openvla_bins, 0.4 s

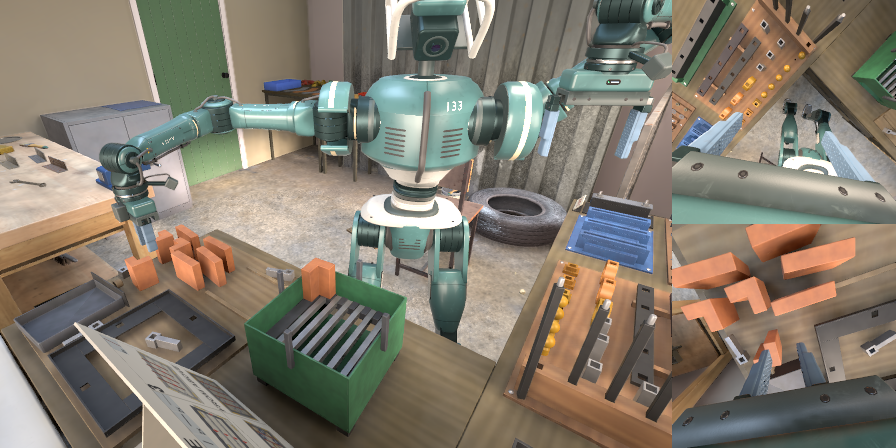R -448 45 852, 2 88 48, 73 31 -61, 35. L 410 -124 592, 2 88 48, -99 -5 14, 110. Base. Camera 574, -2 -88 -48

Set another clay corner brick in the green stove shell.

109 136 141 130 131 129 82 128 128 128 128 128 128 255 128 128 128
